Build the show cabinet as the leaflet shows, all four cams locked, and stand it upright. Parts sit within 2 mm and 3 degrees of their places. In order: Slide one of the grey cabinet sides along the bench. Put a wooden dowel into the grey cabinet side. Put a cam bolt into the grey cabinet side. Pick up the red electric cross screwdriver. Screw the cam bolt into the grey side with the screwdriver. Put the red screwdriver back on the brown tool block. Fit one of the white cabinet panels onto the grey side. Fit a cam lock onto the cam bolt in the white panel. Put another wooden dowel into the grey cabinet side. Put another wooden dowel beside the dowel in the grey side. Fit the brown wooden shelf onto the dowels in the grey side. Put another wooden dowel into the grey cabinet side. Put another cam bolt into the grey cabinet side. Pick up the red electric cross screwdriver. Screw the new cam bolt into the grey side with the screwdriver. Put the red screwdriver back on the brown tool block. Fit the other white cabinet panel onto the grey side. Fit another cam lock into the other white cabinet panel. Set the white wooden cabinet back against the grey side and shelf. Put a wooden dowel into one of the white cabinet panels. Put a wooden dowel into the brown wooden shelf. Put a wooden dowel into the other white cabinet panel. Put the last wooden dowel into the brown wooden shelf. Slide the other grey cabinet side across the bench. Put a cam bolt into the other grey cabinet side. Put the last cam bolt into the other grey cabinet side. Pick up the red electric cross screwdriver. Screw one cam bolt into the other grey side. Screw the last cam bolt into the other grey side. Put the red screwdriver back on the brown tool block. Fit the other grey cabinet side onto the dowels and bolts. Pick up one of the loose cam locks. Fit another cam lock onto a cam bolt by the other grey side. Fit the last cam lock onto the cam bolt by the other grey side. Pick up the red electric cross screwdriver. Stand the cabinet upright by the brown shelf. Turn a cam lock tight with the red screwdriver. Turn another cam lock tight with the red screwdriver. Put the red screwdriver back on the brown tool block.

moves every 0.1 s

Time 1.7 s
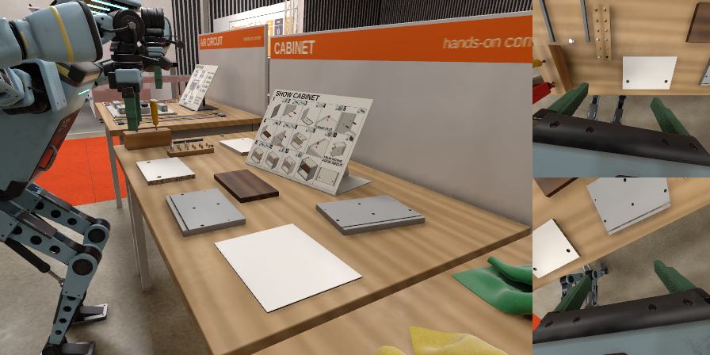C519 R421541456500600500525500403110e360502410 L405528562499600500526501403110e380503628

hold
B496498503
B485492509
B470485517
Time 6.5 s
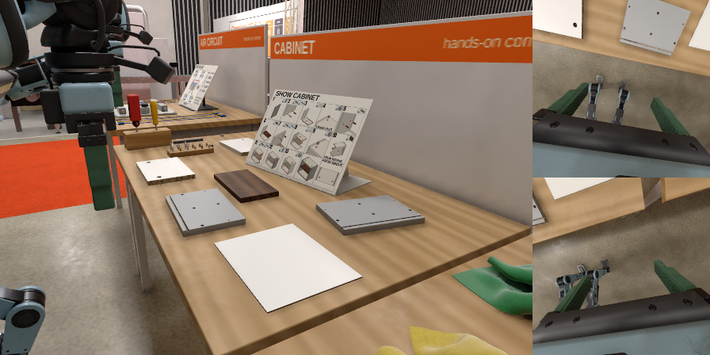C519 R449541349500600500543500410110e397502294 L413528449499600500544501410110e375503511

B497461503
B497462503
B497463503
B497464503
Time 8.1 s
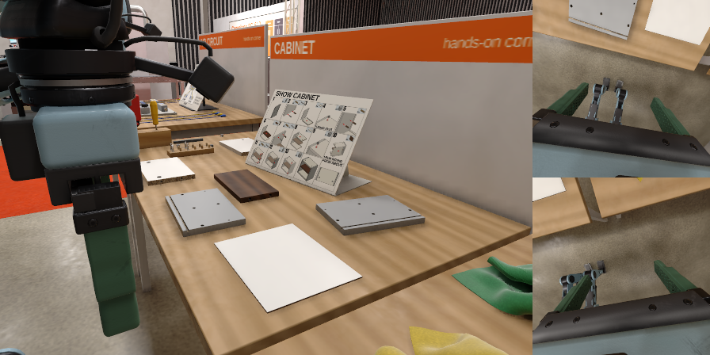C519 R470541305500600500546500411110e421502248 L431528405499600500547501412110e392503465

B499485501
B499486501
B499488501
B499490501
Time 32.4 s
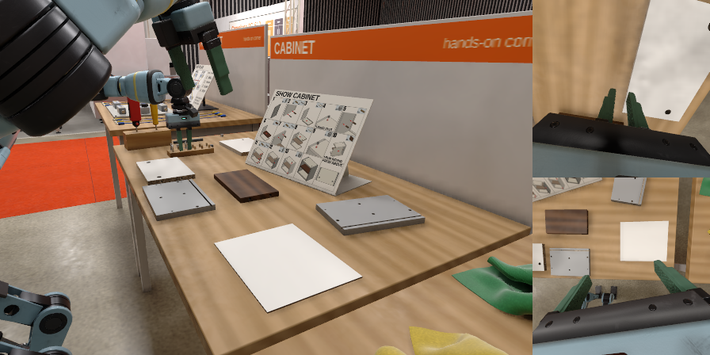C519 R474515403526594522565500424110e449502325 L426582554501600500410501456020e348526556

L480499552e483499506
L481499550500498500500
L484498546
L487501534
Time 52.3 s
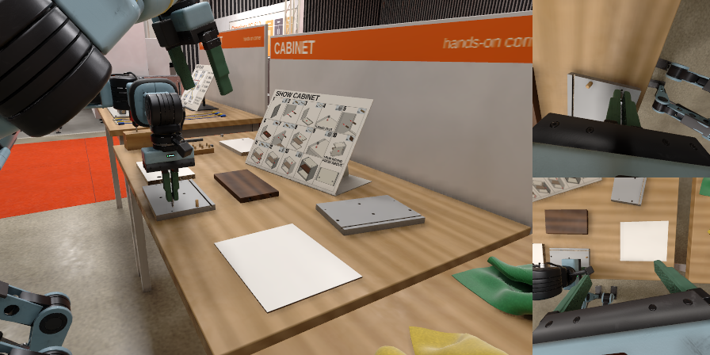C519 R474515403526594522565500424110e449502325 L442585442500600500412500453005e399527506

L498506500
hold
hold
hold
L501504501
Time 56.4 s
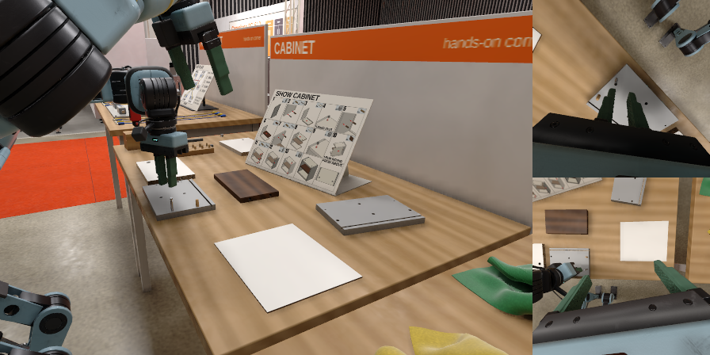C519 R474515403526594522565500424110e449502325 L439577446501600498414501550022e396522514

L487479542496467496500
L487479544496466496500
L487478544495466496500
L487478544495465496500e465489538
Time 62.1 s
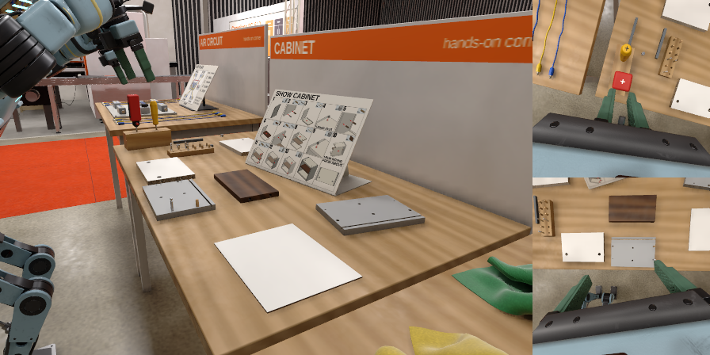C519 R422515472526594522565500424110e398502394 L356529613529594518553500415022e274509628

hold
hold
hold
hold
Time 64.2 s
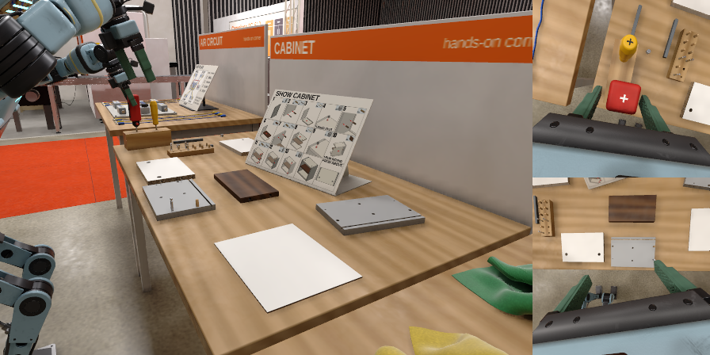C519 R422515472526594522565500424110e398502394 L361552616529594517552500415066e273517629

L509528505e502506500
L506520504500501500500
L503511502
L501503501500500500500
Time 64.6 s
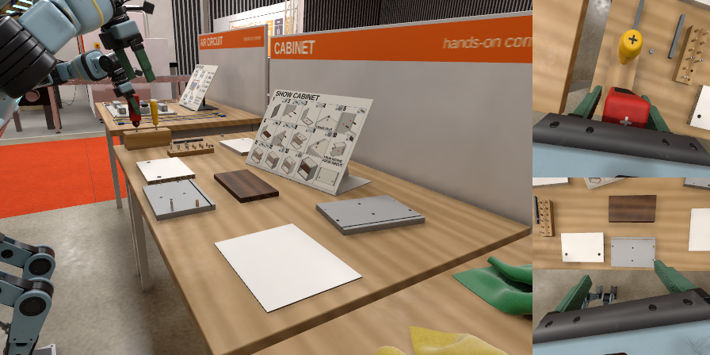C519 R422515472526594522565500424110e398502394 L363559617529594517551500414066e274520629

hold
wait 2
L500500500500500500460
L500500500500500500460
L500500500500500500460
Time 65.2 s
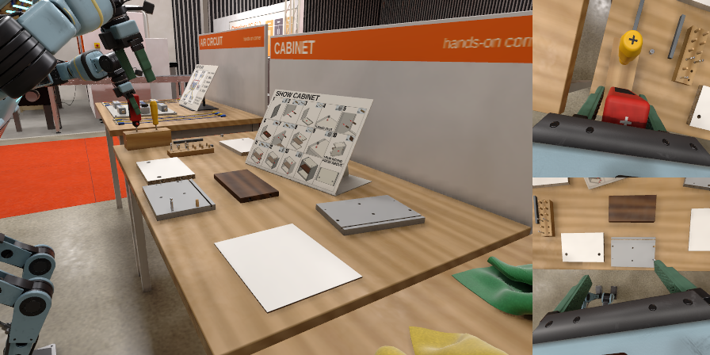C519 R422515472526594522565500424110e398502394 L363559617529594517551500414051e274520629

L500500500500500500460
L500500499500500500490
L500500499500500500490
L500500500500500500490
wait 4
L500494499
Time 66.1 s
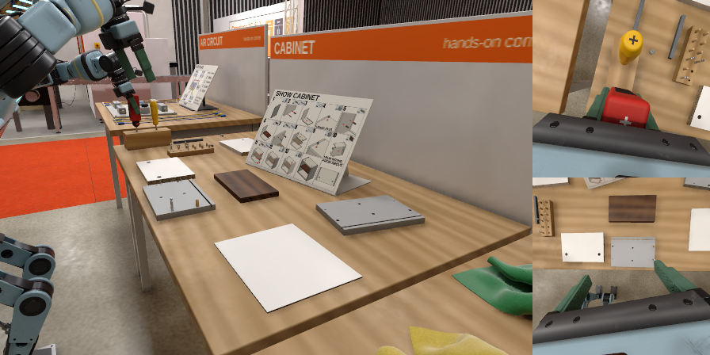C519 R422515472526594522565500424110e398502394 L363559617529594517552500414042e274520629

L500486499
L500473500
L500462500
L500457500
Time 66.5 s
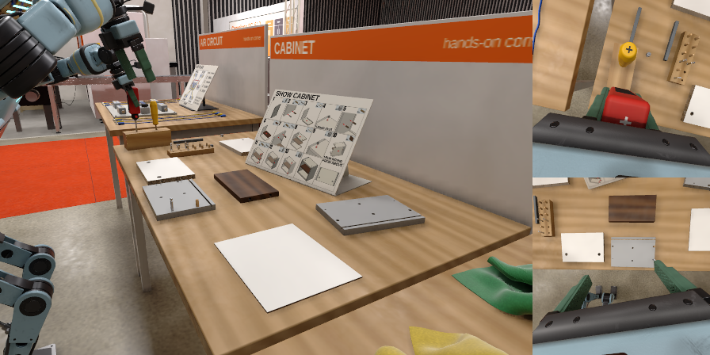C519 R422515472526594522565500424110e398502394 L363549617529594517552500414042e276517629

L500460499e508484497
L500470499e506485497
L500481500
L500491500
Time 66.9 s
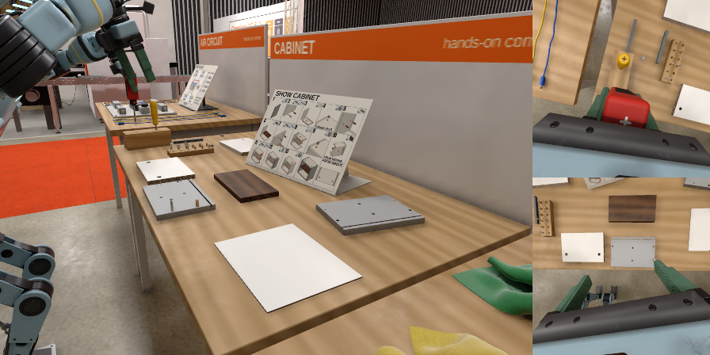C519 R422515472526594522565500424110e398502394 L363536617529594517552500414042e278511628

L500496500
hold
hold
B500499500
B500496500
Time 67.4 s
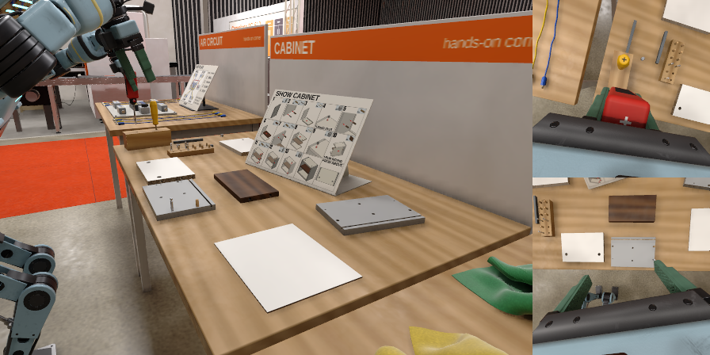C519 R422515472526594522565500424110e398502394 L364536617529594517552500414042e278511628

B501493500
B502489500
B502485500
B503481500
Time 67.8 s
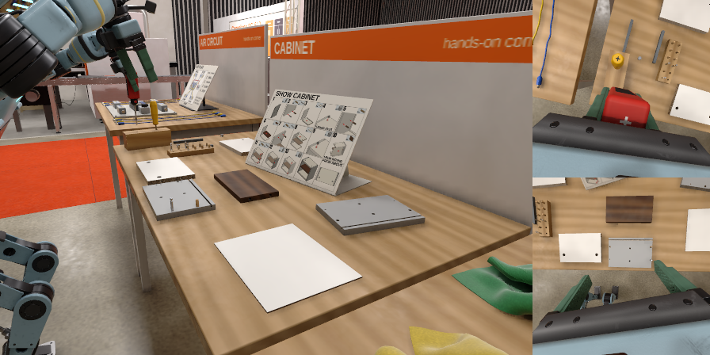C519 R424515469526594522565500424110e400502390 L366536615529594517552500414042e281511624

B503477500
B504474500
B504472500
B504469499
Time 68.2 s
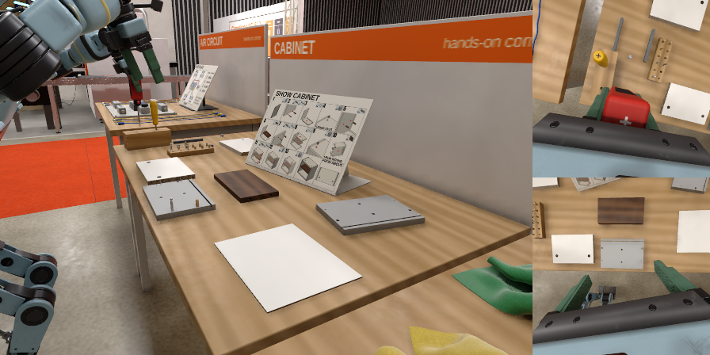C519 R430515461526594522565500424110e407502381 L372536606529594517552500414042e287511615

B504467499
B505465500
B505464500
B505462500
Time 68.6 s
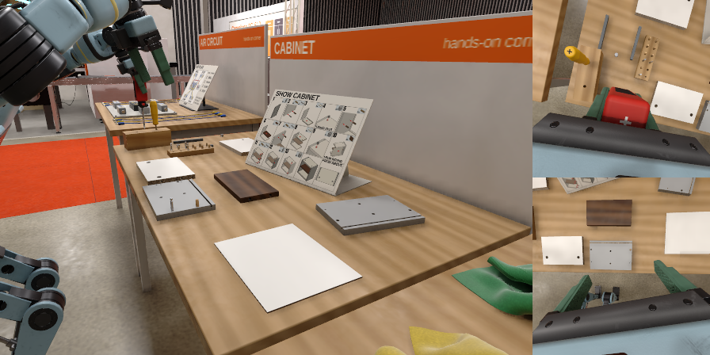C519 R440515447526594522565500424110e416502369 L382536593529594517551500414042e296511603

B505461500
B506461500
B506461499
B505462499
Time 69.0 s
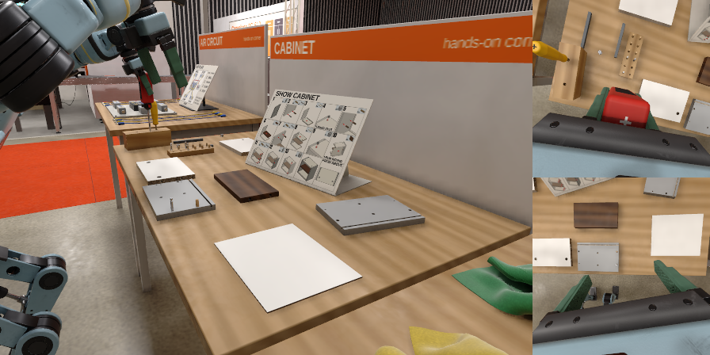C519 R450515433526594522565500424110e426502355 L392536579529594517551500414042e306511590

B505463500
B505464500
B505465500
B504467500
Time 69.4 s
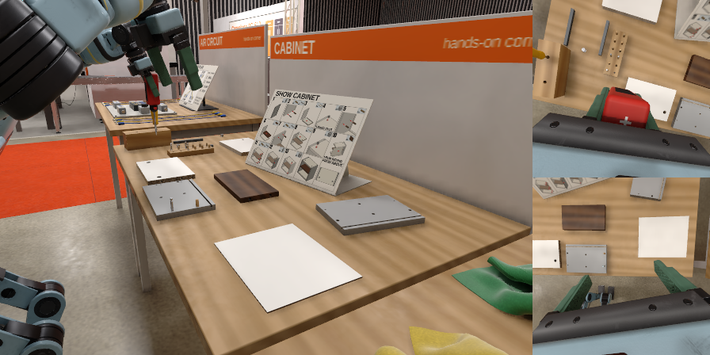C519 R460515420526594522565500424110e435502342 L401536566529594517551500414042e316511577

B504470500
B504472500
B504475500
B503478499
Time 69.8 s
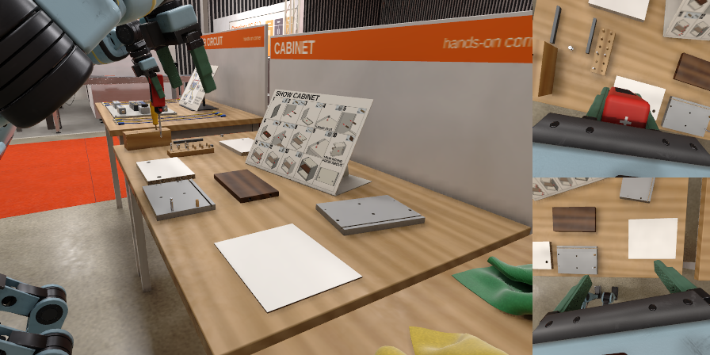C519 R466515411526594522565500424110e442502332 L408536557529594517551500414042e323511567

B502482499
B502486500
B502490500
B501493500
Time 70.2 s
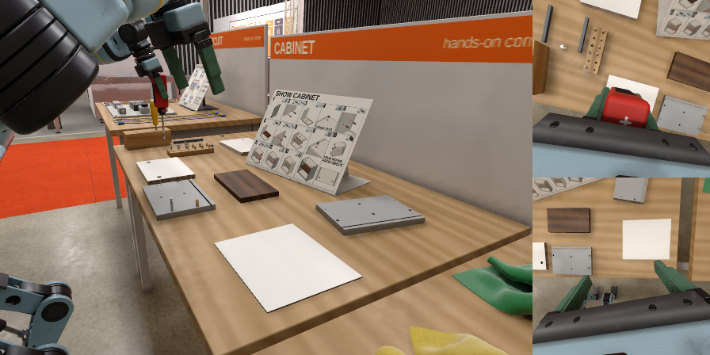C519 R470515405526594522564500424110e446502327 L412535551529594517551500414042e327511561

hold
hold
hold
hold
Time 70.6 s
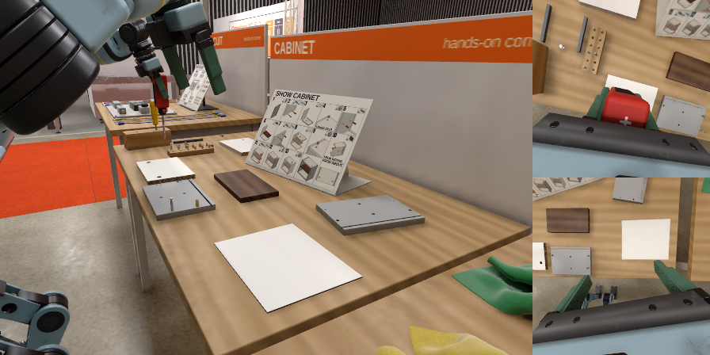C519 R471515404526594522564500424110e446502326 L413536550529594517551500414042e327511561

hold
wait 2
L500499500
hold
hold
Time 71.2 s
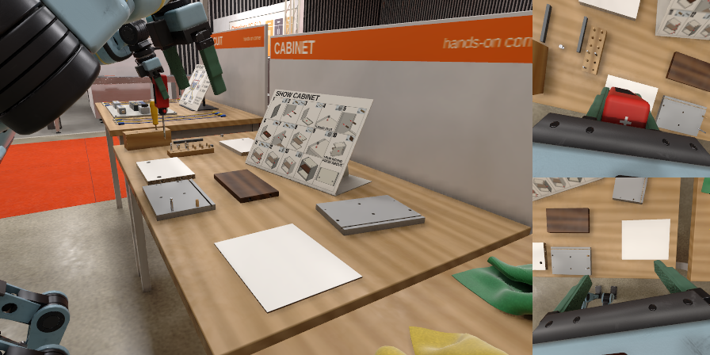C519 R471515404526594522564500424110e446502326 L413536550529594517551500414042e328511561

R499506505501495500460 L502500493500503500500
R498513512503489500460 L504500484500507500500
R498524522505480501460 L509501469500513500500
R496533531506472501460 L512503457500518500500
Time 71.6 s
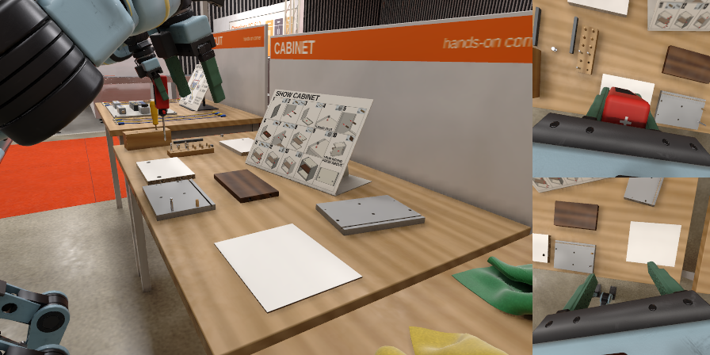C519 R470521410521593530576503435081e447506326 L415536543531594514542500409042e330511560

R495539536508468501460 L514504450500521500500
R494540538509466501460 L515504447500522500500e524496494
R493540538509465501460 L515503446500523500500e527495492
R493540537508465501462 L515503446500523500500e530496490
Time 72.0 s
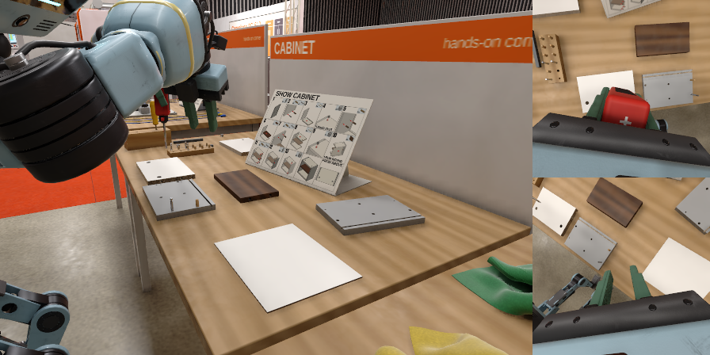C519 R468536423504590544596509474031e451515329 L421538523533594505515500401042e341510558

R494540536508466501500 L514504446500523500500e532498488
R493540536509466501500 L514504446500523500500e533498486
R493540535509466501500 L514504446499523500500e534500484
R493540534509465500500 L514504446499523500500e535500481
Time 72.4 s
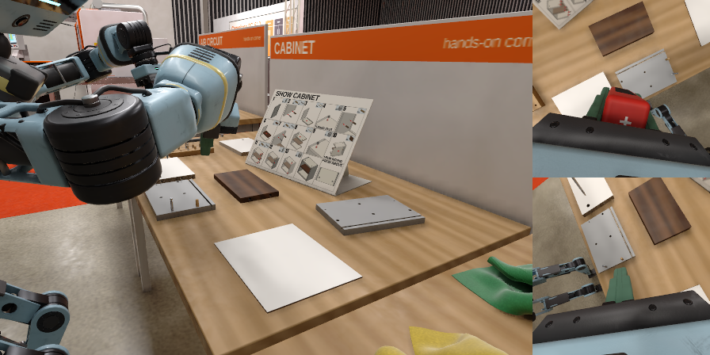C519 R464555441474583550594511532000e457526341 L428540497532594492476500403042e356509552

R494540534509465500500e511525543 L514504446500523500500e535501478
R494540533509466501500e509524548 L514504447500523499500e535500476
R494540531508467501500 L513503447500522499500e533501475
R494540529508469500500 L513504447500522500500e535503470
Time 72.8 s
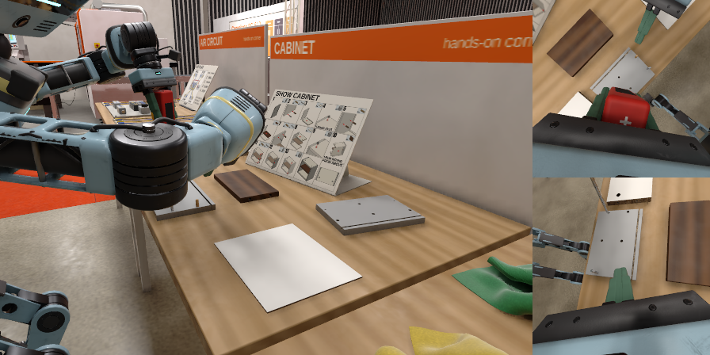C519 R462573455449576539566506575000e460536362 L435542474528594481445500416042e371510542

R496538522506476500500 L513503446500523500500e533502468
R498536514504485500500 L513504447500523500500e531503466
R499529506502493499500 L513503449500522499500e529503464
R499523501 L511503453500520500500e525504465
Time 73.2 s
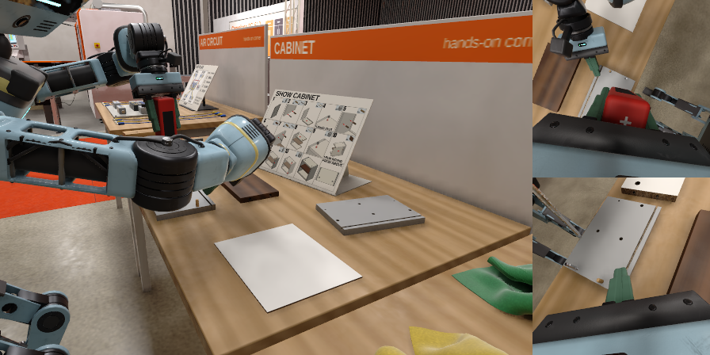C519 R460588462440574530545501589000e459544376 L441544451520594473420500440042e385511527

R500514500 L508501466499514500500e518502472
R500509500 L505501479499509500500e510501483
L502500491
L501499498500501499500
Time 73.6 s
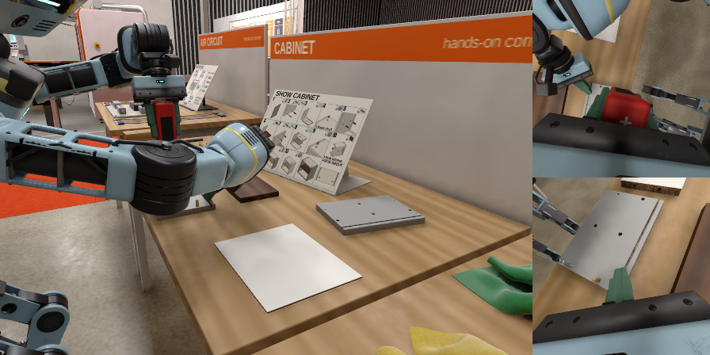C519 R460591461440574530545500589000e459546376 L443545440516594470412499453042e391511519

hold
hold
hold
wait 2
L501500502
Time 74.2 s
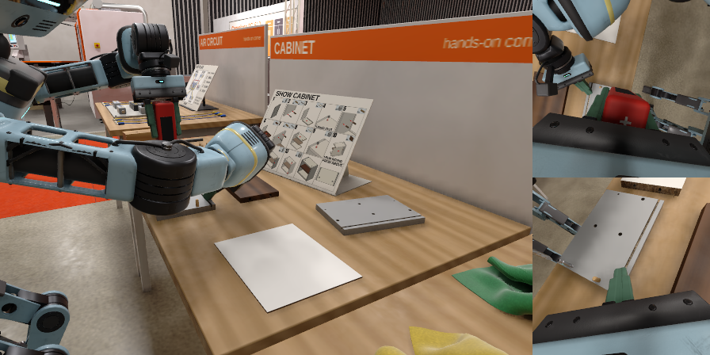C519 R460591461440574530545500589000e459546376 L443545441516594470412500453042e391511519

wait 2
L501499500
hold
L500500500
L499503501500500501500
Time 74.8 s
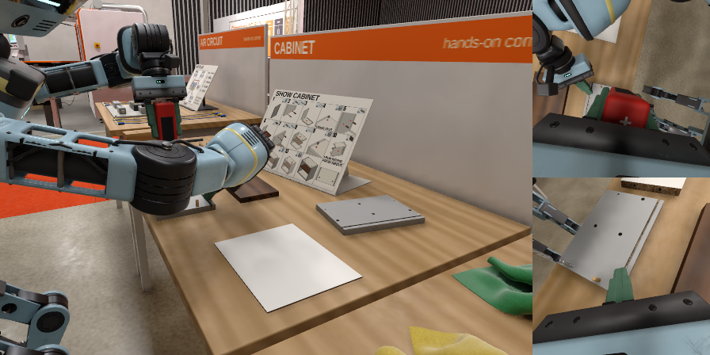C519 R460591461440574530545500589000e459546376 L443545441516594470412500453042e391512519

L498506501
L499505501
hold
hold
